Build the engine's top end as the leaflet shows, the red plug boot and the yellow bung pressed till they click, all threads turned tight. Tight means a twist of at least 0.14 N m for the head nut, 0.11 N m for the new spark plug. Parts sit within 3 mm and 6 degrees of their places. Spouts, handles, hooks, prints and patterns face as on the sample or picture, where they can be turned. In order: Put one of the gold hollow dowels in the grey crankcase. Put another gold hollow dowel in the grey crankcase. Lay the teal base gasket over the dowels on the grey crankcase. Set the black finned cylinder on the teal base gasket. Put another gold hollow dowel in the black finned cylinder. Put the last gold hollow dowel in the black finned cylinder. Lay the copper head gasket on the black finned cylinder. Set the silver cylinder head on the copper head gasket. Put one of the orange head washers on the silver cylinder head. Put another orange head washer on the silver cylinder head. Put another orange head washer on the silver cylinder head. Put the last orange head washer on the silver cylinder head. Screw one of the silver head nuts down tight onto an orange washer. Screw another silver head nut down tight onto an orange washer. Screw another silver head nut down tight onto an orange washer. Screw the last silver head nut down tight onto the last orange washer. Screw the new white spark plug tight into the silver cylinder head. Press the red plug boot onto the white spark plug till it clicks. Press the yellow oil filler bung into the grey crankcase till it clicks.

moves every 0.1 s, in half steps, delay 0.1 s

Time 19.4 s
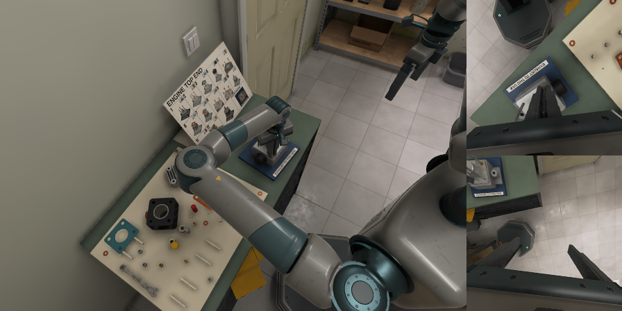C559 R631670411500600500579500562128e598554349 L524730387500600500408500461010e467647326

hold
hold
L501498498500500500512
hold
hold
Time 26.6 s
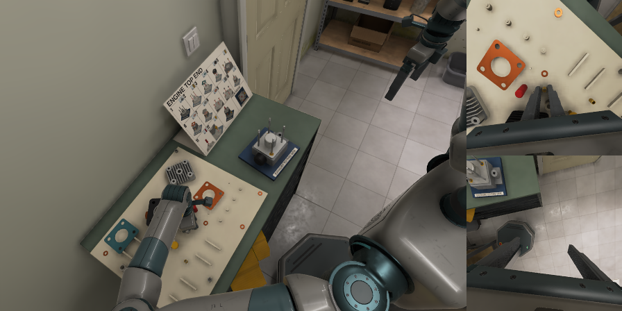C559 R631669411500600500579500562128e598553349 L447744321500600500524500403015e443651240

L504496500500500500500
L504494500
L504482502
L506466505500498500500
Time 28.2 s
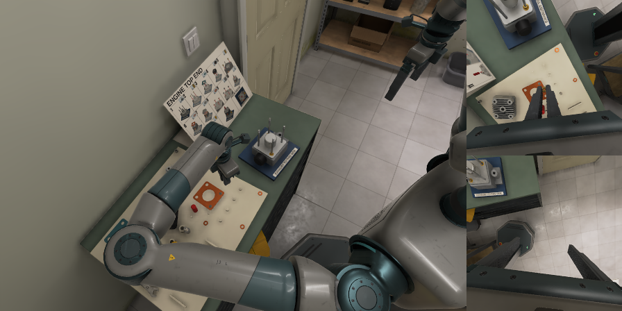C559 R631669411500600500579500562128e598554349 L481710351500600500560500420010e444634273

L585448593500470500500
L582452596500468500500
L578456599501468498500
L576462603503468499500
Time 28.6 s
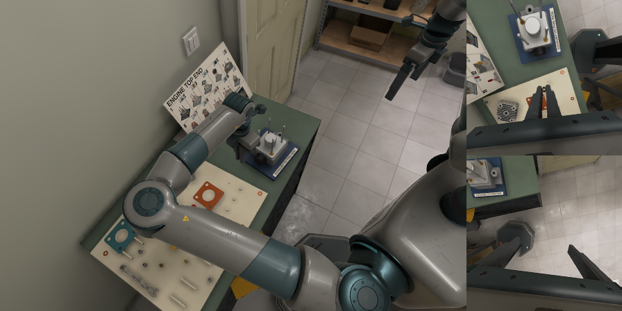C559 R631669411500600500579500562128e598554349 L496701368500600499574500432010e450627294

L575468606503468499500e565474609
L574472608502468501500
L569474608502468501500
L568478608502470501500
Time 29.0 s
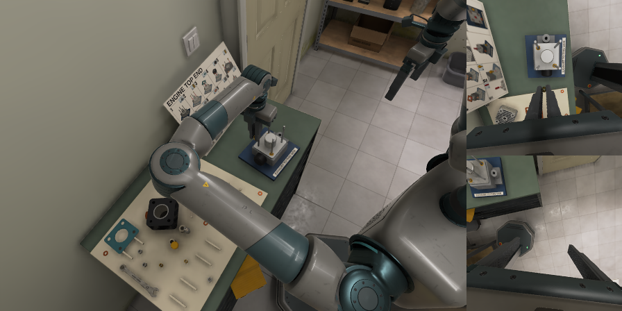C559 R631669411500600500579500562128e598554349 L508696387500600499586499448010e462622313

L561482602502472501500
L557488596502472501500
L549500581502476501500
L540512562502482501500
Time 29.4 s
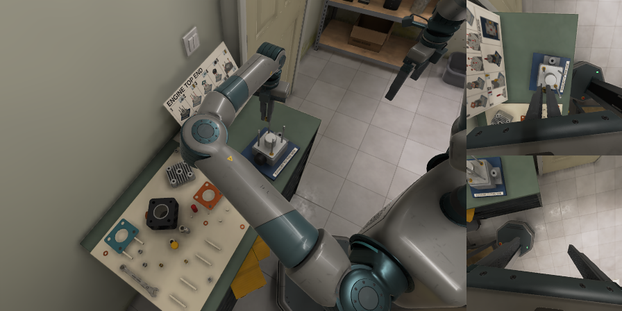C559 R631670411500600500579500562128e598554349 L519693405500600499593500464010e476621330

L523526537502490501500
L509530515
L500524500503498499500
hold
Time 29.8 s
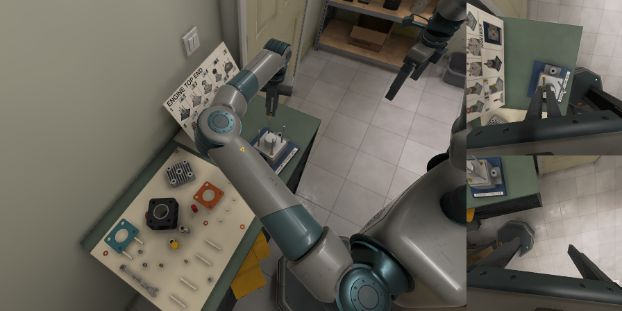C559 R631670411500600500579500562128e598554349 L523697412500600499595500470010e483624337

hold
hold
hold
L501498498
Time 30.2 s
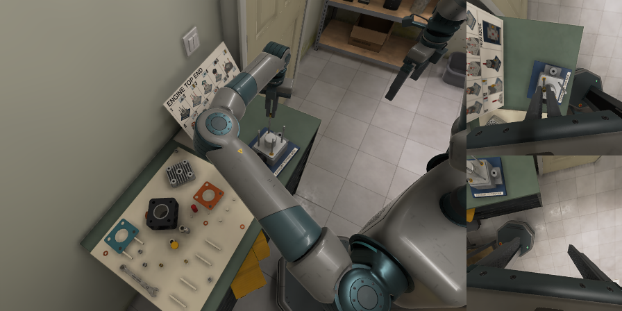C559 R631670411500600500579500562128e598554349 L523698412500600500596500470010e482625337

hold
L499498497
L498498495
hold
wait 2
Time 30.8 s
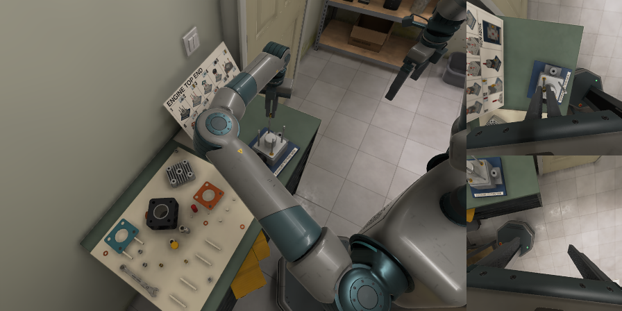C559 R631670411500600500579500562128e598554349 L523698411500600500596500470010e482625337

L499504497
L499508497
L499514497
L501514498
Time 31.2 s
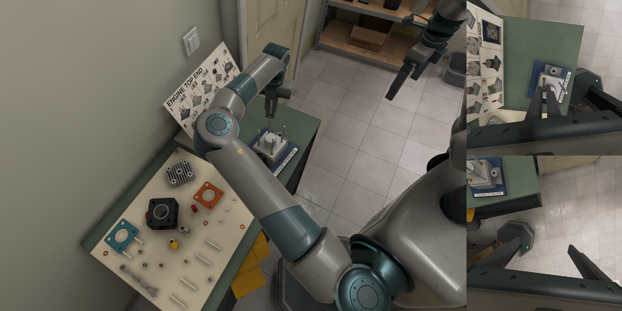C559 R631670411500600500579500562128e598554349 L523700411500600500596500470010e482626337

L501514498
L501510498
L501506498
hold
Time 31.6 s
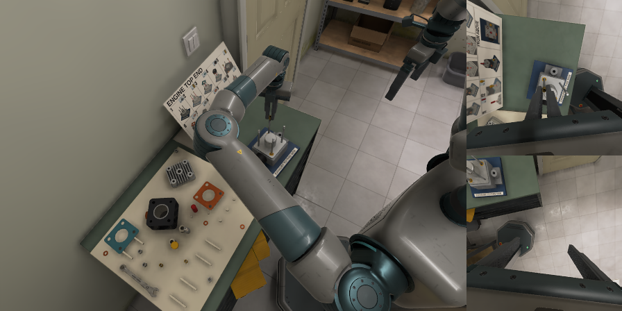C559 R631670411500600500579500562128e598554349 L523702412500600500596500470010e482627337

hold
hold
L501514498
L501530498
L501548498
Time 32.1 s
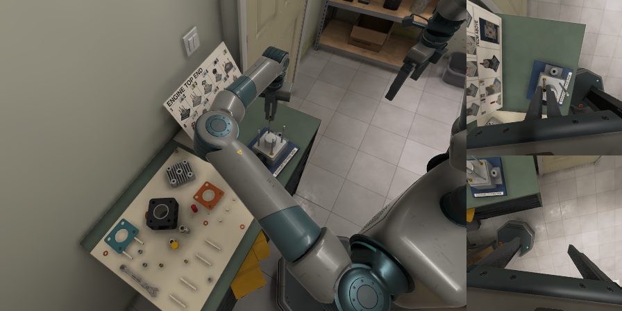C559 R631670411500600500579500562128e598554349 L523703412500600500596500471010e482627337

L501558498
L501566498
L501570498
L501578498
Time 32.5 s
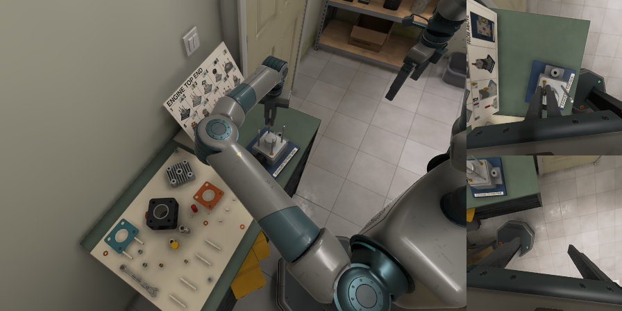C559 R631669411500600500579500562128e598554349 L523713411500600500596500471010e481634338

L501580498e502544510
L501572498
L501558498
L501538498
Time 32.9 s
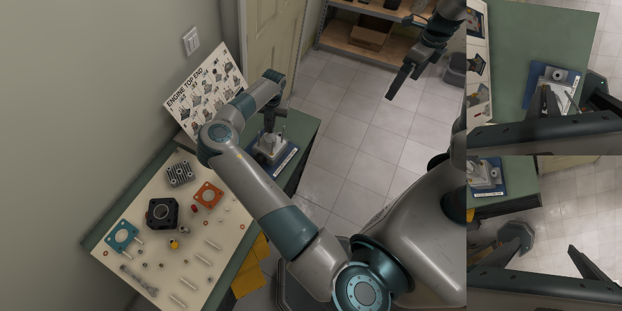C559 R631670411500600500579500562128e598553349 L523725412500600500596500471010e481639339

L502530496
L501532498
L501532498
L501524498
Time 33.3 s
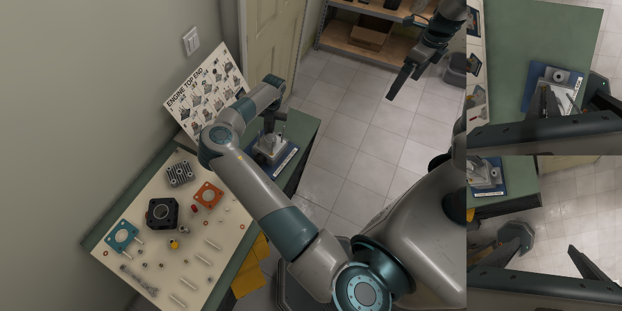C559 R631669411500600500579500562128e598553350 L523729412500600500596500470010e481642340

hold
L501506498
L501500498
L501498498
hold
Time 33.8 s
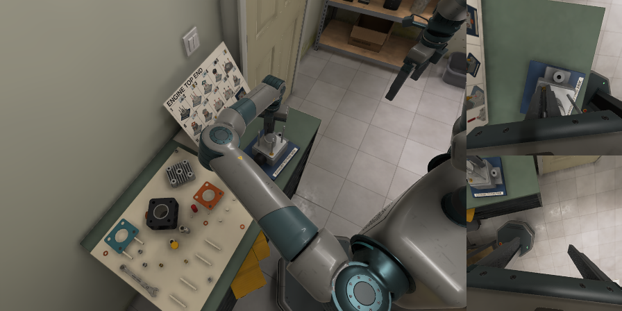C559 R631670411500600500579500562128e598553350 L523730412500600500596500470010e481643340

hold
hold
L501498498500500500512
hold
hold
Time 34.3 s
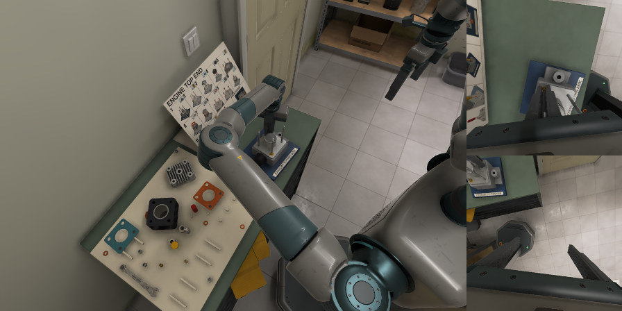C559 R631670411500600500579500562128e598553349 L523730412500600500596500470011e481642340

hold
L501490498
L499476497
L499450497
L500420496
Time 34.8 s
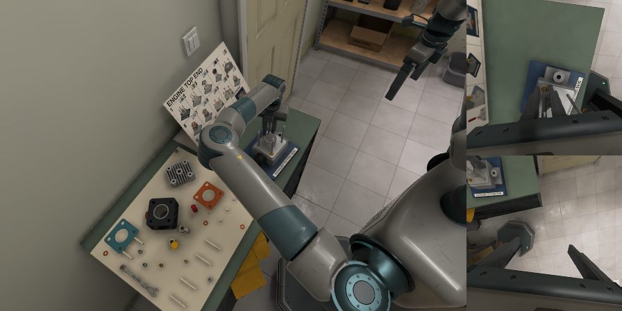C559 R631670411500600500579500562128e598553349 L523728412500600500596500470022e481642340

L502394496
L502380496
L502374496
L501372498
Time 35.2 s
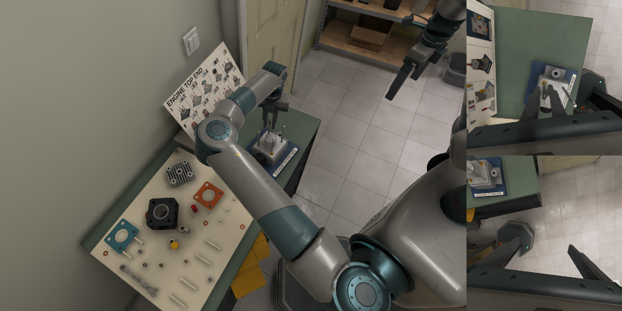C559 R631670411500600500579500562128e598553349 L523712411500600500596500470022e481633338

L501374498
L501378498
L502396496e519442493
L502420496
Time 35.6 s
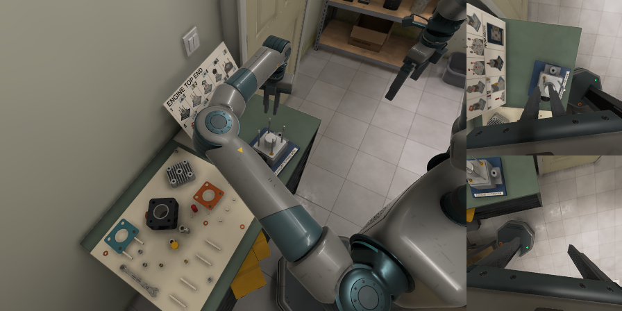C559 R631670411500600500579500562128e598553349 L523691412500600500596500471022e483621336

L500450496
L501476498
hold
hold
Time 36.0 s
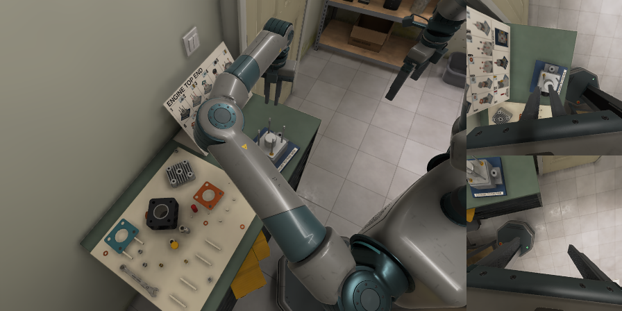C559 R631670411500600500579500562128e598553349 L523680411500600500596500470022e485614335

hold
L500498496
hold
hold
L500498496
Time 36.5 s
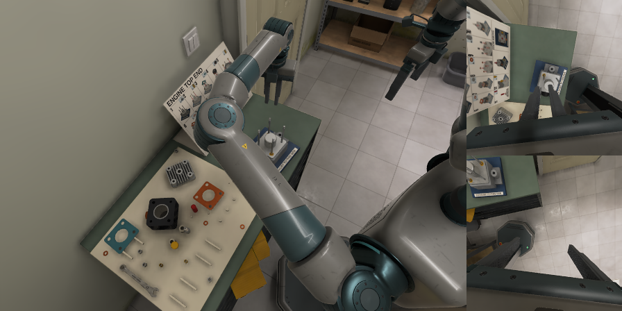C559 R631670411500600500579500562128e598553349 L523680411500600500596500470022e485614335

L500498496
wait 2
L498486495500500500540
L492476490500498500540
L469474473500492500540
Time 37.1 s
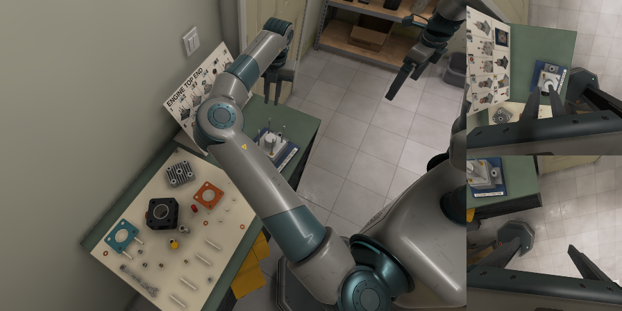C559 R631670411500600500579500562128e598553349 L523679411500600500596500470052e484613335

L444484455500484500540
L417502436501478498540
L401516427499476497540
L395528422499474497540
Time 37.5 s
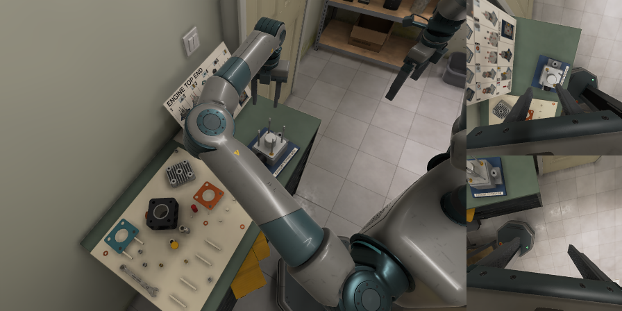C559 R631670411500600500579500562128e598553349 L515677405500600500598500478062e478612328

L396534420498472499538
L398538421498472499500
L399538421498472499500
L399538421498474499500e442524414
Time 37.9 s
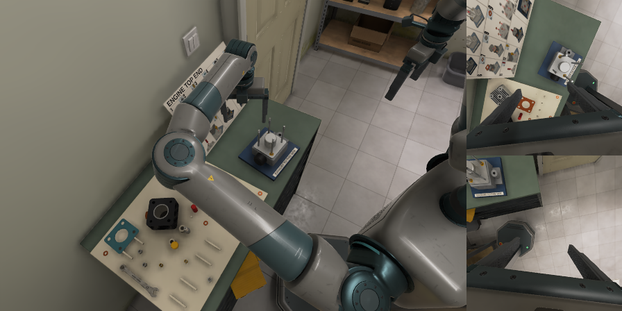C559 R631669411500600500579500562128e598553349 L496682392501600500600499494120e463616313

L399536421498474499500e447524412
L398536421498474499500e453524415
L397536422498472499500e457528415
L397538422496472498500e463528417
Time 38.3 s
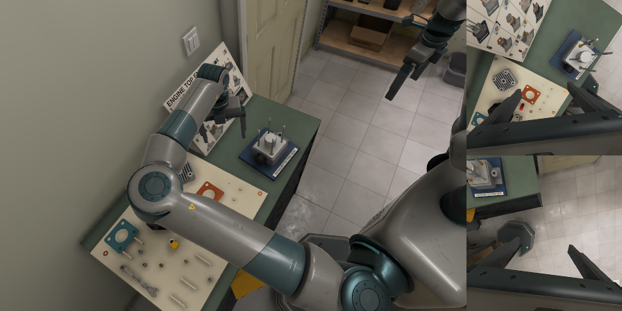C559 R631669411500600500579500562128e598553349 L478689378502600500599498510120e453620297

L399538421496472498500
L399538421498474499500
L400538424497474501500
L399536423497474501500
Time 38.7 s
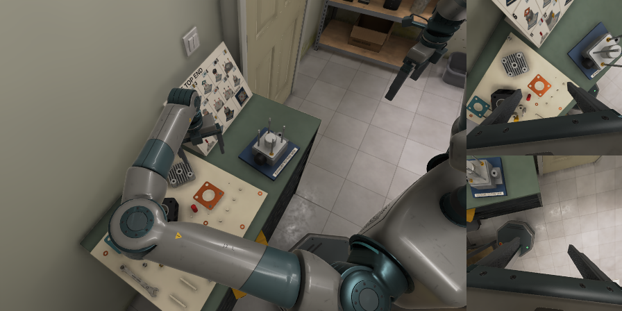C559 R631669411500600500579500562128e598553349 L459696365504600499596497527120e447625281

L400536424497472501500
L399536423498472499500e487526432
L400538424498474499500e490524440
L399536423498474499500e492524444
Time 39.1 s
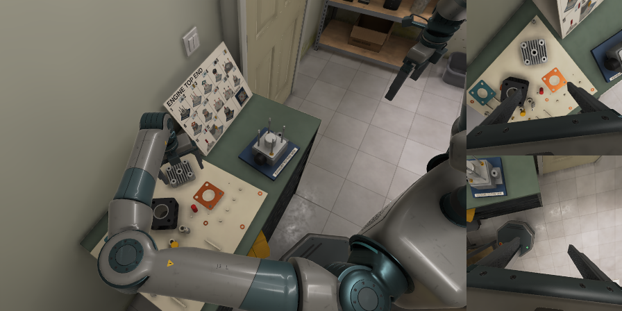C559 R631669411500600500579500562128e598553349 L441703351505600498590497543120e443631268

L401536422497474501500e494526451
L399536423497472501500e496526456
L399538423497472501500e497524463
L399538423497472501500
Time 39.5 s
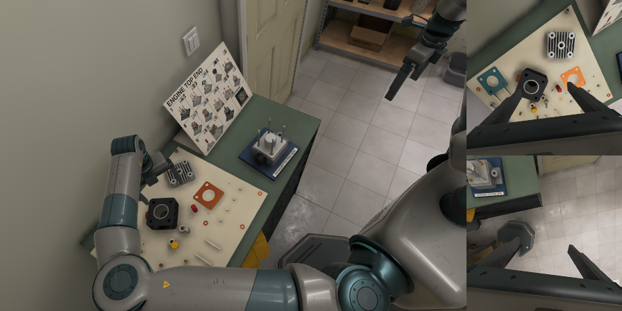C559 R631669411500600500579500562128e598553349 L421711336506600498581496559120e442636256

L400536424497474501500
L400536424497474501500
L402536425497474501500
L409540430497476501500
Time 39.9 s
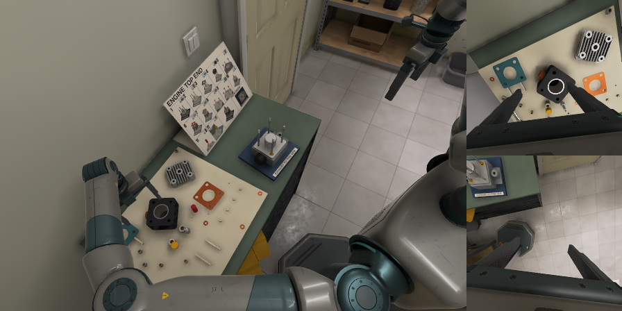C559 R631669411500600500579500562128e598553349 L405717325507600497572497570120e442639253

L415544435497478503500
L428552445497480503500
L439556455497484503500
L458562468499488502500
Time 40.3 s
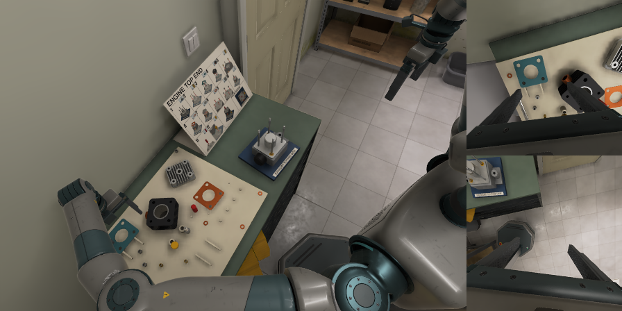C559 R631669411500600500579500562128e598553350 L388727312508600497560498580120e441646254

L472564479499492502500
L488558488
L498546495
L503526499
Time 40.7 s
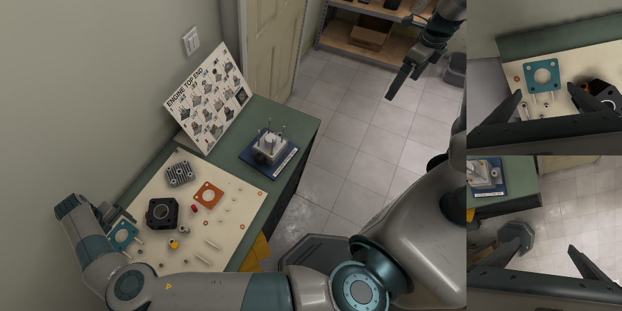C559 R631669411500600500579500562128e598553350 L382737308508600496556498583120e441651257

hold
hold
hold
hold
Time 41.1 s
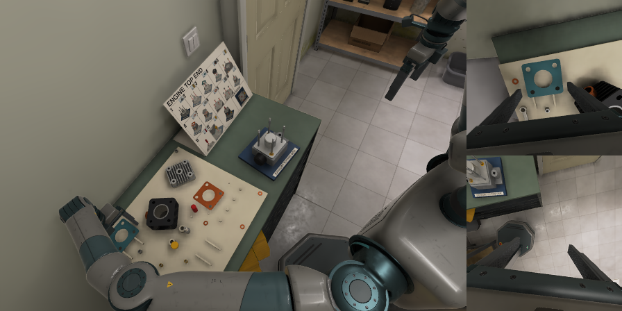C559 R631669411500600500579500562128e598553350 L382741308507600496556499583120e441653257

hold
L504496500
L505496502
L507496503
L505496502
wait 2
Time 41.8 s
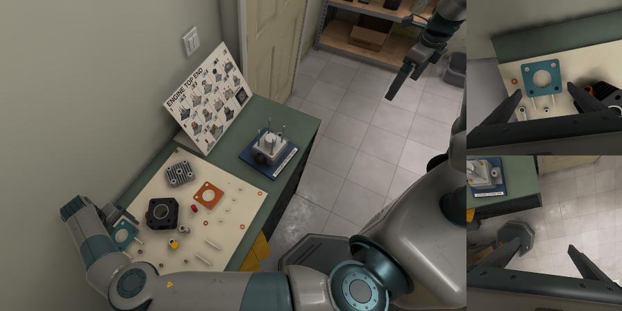C559 R631669411500600500579500562128e598553350 L383740309507600496556499583120e441652257

L503510497
L503522497
L503528497497498501500
L503522499
L503512499
